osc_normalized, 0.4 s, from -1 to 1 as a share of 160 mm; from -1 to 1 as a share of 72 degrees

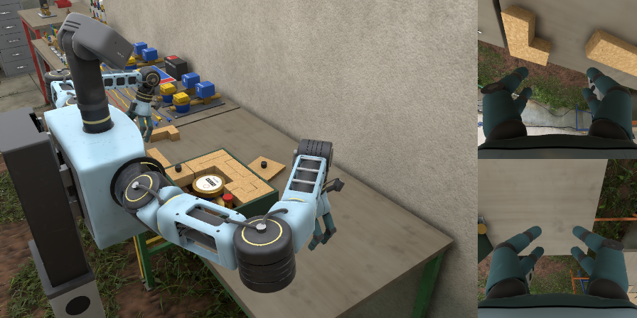R 401 -328 959, 0 0 -100, -1 -100 0, 44, tips 19 -31 131, 19 30 131, -19 30 131, -19 -31 131. L 285 518 896, -42 -2 -91, 29 -95 -12, 84, tips 19 50 131, 19 -50 131, -19 -50 131, -19 50 131. Base. Camera -142 -898 1660, 45 72 -53, 84 -55 -3

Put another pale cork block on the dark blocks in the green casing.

[0.000, 0.003, 0.001, 0.000, 0.000, 0.000, 0.20, 0.000, 0.000, 0.000, 0.000, 0.000, 0.000, 0.000, 0.000, 0.000, 0.000, 0.000, 0.000, -0.058, 0.218, -0.032, -0.060, -0.001, -0.133, -0.51, 0.000, 0.000, 0.000, 0.000, 0.000, 0.000, 0.000, 0.000, 0.000, 0.000, 0.000, 0.000, 0.000, 0.000, 0.000]
